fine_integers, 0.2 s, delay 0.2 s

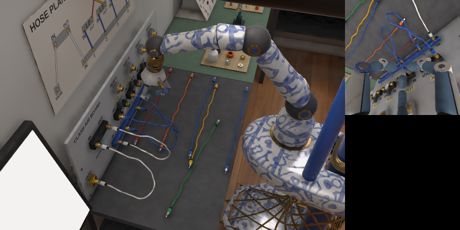R 585 188 1068, 16 -5 -99, 86 50 12, 27, tips 0 -21 132, 19 11 133, -19 11 132. Base. Camera -28 1021 2029, 36 -59 -72, -86 -52 -1
58503,18820,106779,14850,25775,624,2705,0,-2146,13232,1876,1083,13261,-1863,1064,13246,0,0,0

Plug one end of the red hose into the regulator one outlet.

58506,18943,106752,14842,25773,612,2721,0,-2139,13232,1871,1071,13268,-1925,1043,13186,2556,-7136,18
